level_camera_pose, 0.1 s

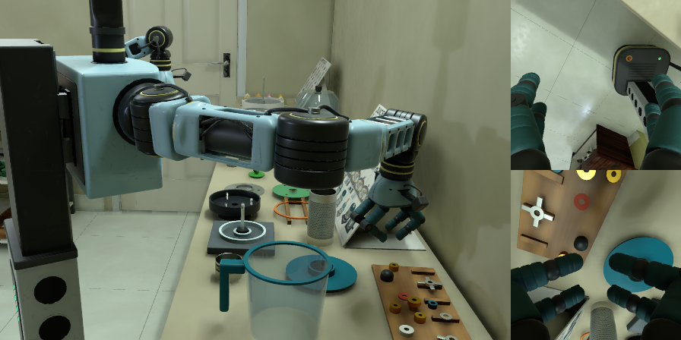R 258 416 873, -3 100 5, -94 -1 -34, 21, tips 19 -18 108, 19 19 108, -19 19 108, -19 -19 108. L -265 303 1440, 0 100 0, 50 0 -87, 112, tips 19 66 131, 19 -66 131, -19 -66 131, -19 66 131. Base. Camera 521, 1 31 95, 100 -2 0
R565604468497600505406499466021t500500500i500500500m500500500r500500500 L434576610500600500550500413112t500500500i500500500m500500500r500500500 B500500500

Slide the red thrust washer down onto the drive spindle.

R572614463500600501406500466021t500500501i500500501m500500501r500500501
